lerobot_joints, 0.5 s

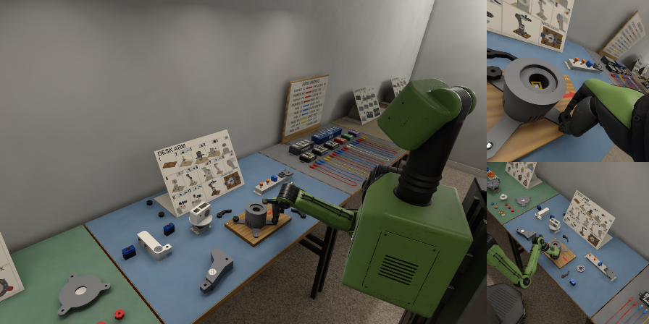R joints -1 34 116 -99 69, 424 -395 42, 0 0 -100, 44 -90 0, 12, tips 16 27 125, 16 63 126, 7 45 69, -10 43 61. Torso joints 700. Base. Camera 156 584 826, 36 -81 -46, -90 -43 6
{"j1.pos": -1.0, "j2.pos": 34.4, "j3.pos": 115.8, "j4.pos": -99.5, "j5.pos": 69.2, "grip.pos": 12, "thumb_x.pos": 15.5, "thumb_y.pos": 27.3, "thumb_z.pos": 125.3, "index_x.pos": 15.6, "index_y.pos": 63.3, "index_z.pos": 126.0, "middle_x.pos": 6.7, "middle_y.pos": 45.2, "middle_z.pos": 69.2, "ring_x.pos": -9.9, "ring_y.pos": 42.7, "ring_z.pos": 60.9, "t1.pos": 699.6, "forward.pos": 0.0, "left.pos": 0.0, "turn_left.pos": 0.0}

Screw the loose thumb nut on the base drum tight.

{"j1.pos": -1.0, "j2.pos": 34.4, "j3.pos": 115.7, "j4.pos": -99.5, "j5.pos": 69.2, "grip.pos": 12, "thumb_x.pos": 0.6, "thumb_y.pos": 29.6, "thumb_z.pos": 124.9, "index_x.pos": 29.8, "index_y.pos": 61.9, "index_z.pos": 125.6, "middle_x.pos": 6.7, "middle_y.pos": 45.2, "middle_z.pos": 68.3, "ring_x.pos": -9.8, "ring_y.pos": 42.6, "ring_z.pos": 60.2, "t1.pos": 699.6, "forward.pos": 0.0, "left.pos": 0.0, "turn_left.pos": 0.0}
